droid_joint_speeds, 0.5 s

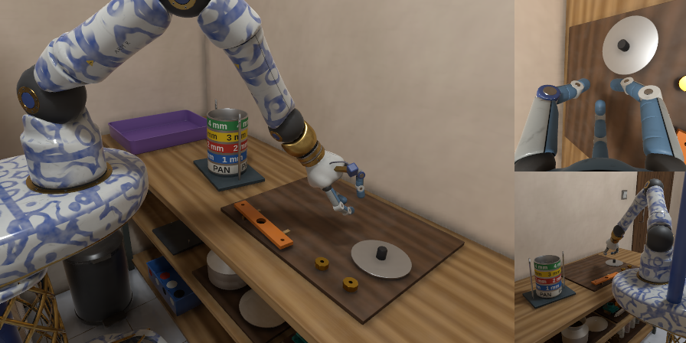R joints 66 51 32 108 42 -22 118, 524 -394 136, 51 -42 -75, -60 45 -66, 36, tips 0 -26 147, 22 13 146, -22 13 147. Torso joints 575. Base. Camera -156 -725 553, 66 61 -43, 69 -72 3

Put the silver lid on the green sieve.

[0.10, 0.37, -0.07, -0.48, -0.19, 0.15, -0.07, 0.75, 0.000, 0.000, 0.000, 0.000, 0.000, 0.000, 0.000, 0.000, 0.000, 0.000, 0.000, 0.000, 0.000]
